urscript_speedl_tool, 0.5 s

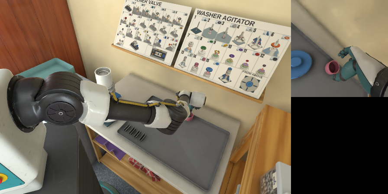R 310 747 684, -1 100 0, 42 0 91, 71, tips 15 4 125, 23 90 126, 6 90 125, -10 40 66, -22 39 60. Base. Camera 820, 2 68 73, 100 -3 0

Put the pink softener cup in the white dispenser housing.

speedl(in_tool([-0.002, 0.002, 0.051, -0.02, -0.01, 0.00]), a=5)
rq_move(66)
set_thumb([0.000, 0.000, 0.000])
set_index([0.000, 0.000, 0.000])
set_middle([0.000, 0.000, 0.000])
set_ring([0.000, 0.000, 0.000])
set_little([0.000, 0.000, 0.000])
set_base([0.000, 0.000, 0.000])
